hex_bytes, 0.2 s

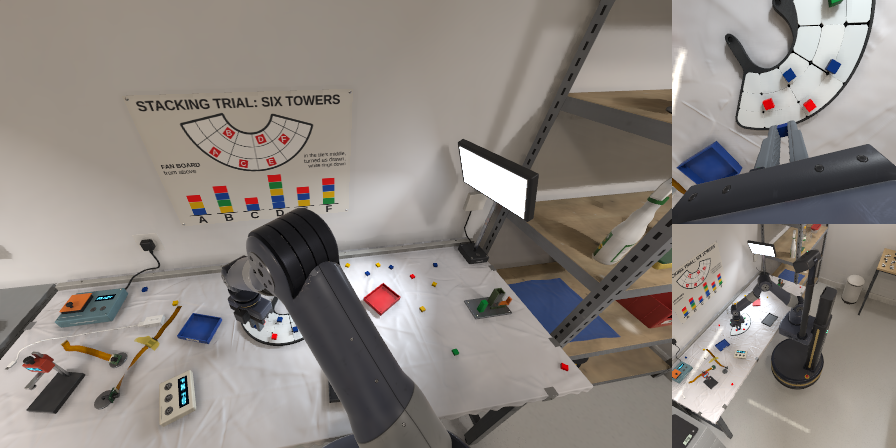R -230 697 416, -1 100 1, 90 1 -43, 14. Base. Head -8 38. Camera 758, 0 62 79, 100 0 0

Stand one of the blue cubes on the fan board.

8027F98B67FC80281EFFF800800800800800
